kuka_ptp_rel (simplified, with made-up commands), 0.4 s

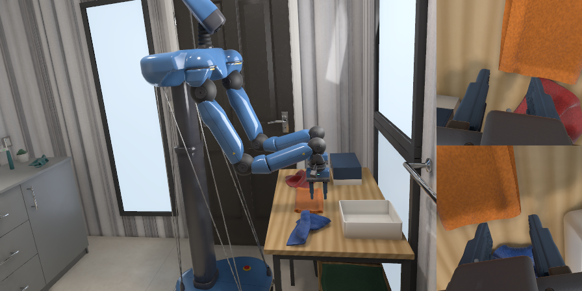R joints -9 18 91 0 -108 -85, 532 -142 78, 0 0 -100, 100 7 0, 44. L joints -17 17 91 0 -108 -69, 517 85 78, 0 0 -100, -100 -7 0, 44. Torso joints 708. Base. Camera 639 -1604 712, -34 91 -25, 94 32 -11

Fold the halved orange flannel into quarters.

R: PTP_REL {A1 0.22, A2 -0.21, A3 0.57, A4 0.01, A5 -0.36, A6 1.04}
L: PTP_REL {A1 -0.21, A2 -0.05, A3 0.17, A4 0.00, A5 -0.12, A6 0.96}
